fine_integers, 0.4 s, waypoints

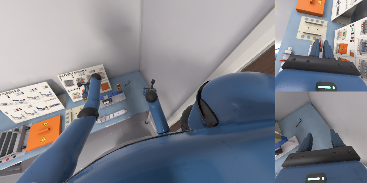R 471 -299 241, 66 -33 -67, -45 -89 0, 60. L 661 229 204, 1 72 -70, 100 -2 -1, 18. Base. Camera 94 -29 887, 51 -22 -83, -41 -91 0
47135,-29923,24085,26394,-6251,11723,5986,66065,22856,20406,-17751,-17266,-7448,1757,0,0,0

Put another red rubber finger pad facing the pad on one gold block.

47099,-29894,24056,26429,-6145,11750,5986,66106,21963,20606,-17743,-17317,-7557,1784,-24,-58,0
